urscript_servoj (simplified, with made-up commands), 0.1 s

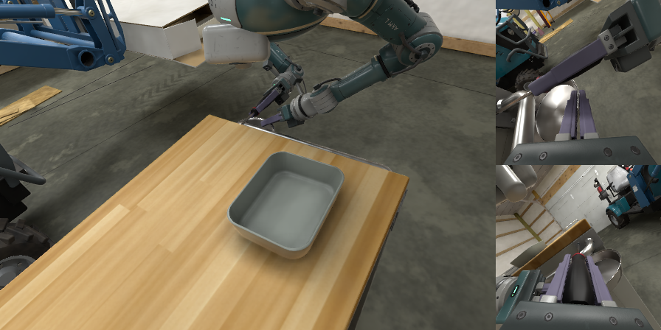R joints -26 25 -88 72 -125 -88 -9, 60 -42 899, 92 40 0, 29 -68 -68, 30. L joints -57 16 -30 113 -124 23 -116, 34 -38 844, 31 -76 -57, -93 -12 -35, 4. Torso joints 639. Camera 419 609 1395, -30 -66 -69, -84 53 -14
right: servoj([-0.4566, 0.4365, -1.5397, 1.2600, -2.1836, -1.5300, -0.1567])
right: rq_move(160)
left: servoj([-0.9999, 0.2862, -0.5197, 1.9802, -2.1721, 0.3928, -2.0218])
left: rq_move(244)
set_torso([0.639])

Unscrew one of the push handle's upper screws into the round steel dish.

right: servoj([-0.4148, 0.4459, -1.6160, 1.2816, -2.1247, -1.5561, 0.3457])
right: rq_move(255)
left: servoj([-1.0000, 0.2896, -0.5224, 1.9807, -2.1686, 0.3867, -2.0269])
left: rq_move(255)
